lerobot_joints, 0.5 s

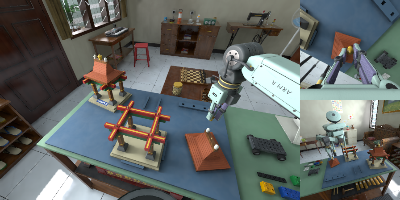R joints 98 111 -77 109 -66 94 -3, 568 -281 182, 1 0 -100, 30 -95 1, 19. Torso joints 610. Base. Camera 240 -5 567, 75 -4 -66, -6 -100 0
{"j1.pos": 98.2, "j2.pos": 111.0, "j3.pos": -77.1, "j4.pos": 108.8, "j5.pos": -66.3, "j6.pos": 94.4, "j7.pos": -3.5, "grip.pos": 16, "t1.pos": 609.7, "forward.pos": 0.0, "left.pos": 0.0, "turn_left.pos": 0.0}

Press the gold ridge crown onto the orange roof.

{"j1.pos": 108.6, "j2.pos": 108.0, "j3.pos": -73.1, "j4.pos": 119.8, "j5.pos": -66.0, "j6.pos": 94.8, "j7.pos": 12.4, "grip.pos": 0, "t1.pos": 608.2, "forward.pos": 0.0, "left.pos": 0.1, "turn_left.pos": 0.0}
